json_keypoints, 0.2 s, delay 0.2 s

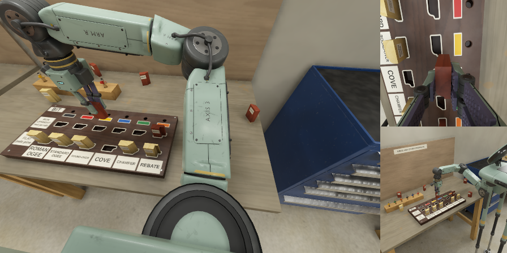R 531 385 136, -1 0 -100, 100 -4 -1, 18. Base. Head 9 52. Camera 231 11 471, 61 9 -78, 15 -99 0
{"arm": {"points": [533.1, 385.1, 255.6, 512.4, 385.3, 135.8, 550.4, 383.7, 135.3]}, "base": [0.0, 0.0, 0.000], "head": [0.150, 0.900]}

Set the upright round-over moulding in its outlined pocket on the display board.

{"arm": {"points": [517.0, 413.9, 218.7, 504.9, 414.2, 98.9, 525.2, 414.5, 98.6]}}
